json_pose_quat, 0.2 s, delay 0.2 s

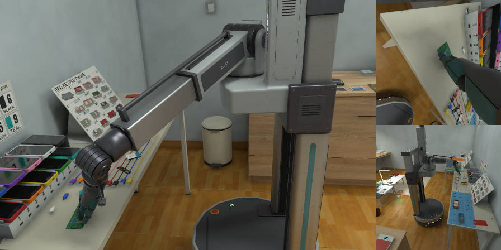R 493 480 811, -38 -50 -78, 91 -4 -41, 26, tips 56 104 74, 26 141 92, 4 150 97, -18 141 93, -39 120 81. Base. Camera 159 1234 1405, 9 -91 -40, -100 -7 -7
{"arm": {"position": [0.493, 0.480, 0.811], "rotation": [0.034, 0.641, 0.693, -0.330], "gripper": 0.026, "thumb": [0.056, 0.104, 0.074], "index": [0.026, 0.141, 0.092], "middle": [0.004, 0.150, 0.097], "ring": [-0.018, 0.141, 0.093], "little": [-0.039, 0.120, 0.081]}, "base": [0.000, 0.000, 0.000]}

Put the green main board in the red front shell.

{"arm": {"position": [0.439, 0.477, 0.811], "rotation": [0.046, 0.607, 0.721, -0.330], "index": [0.027, 0.140, 0.093], "middle": [0.004, 0.149, 0.097]}}
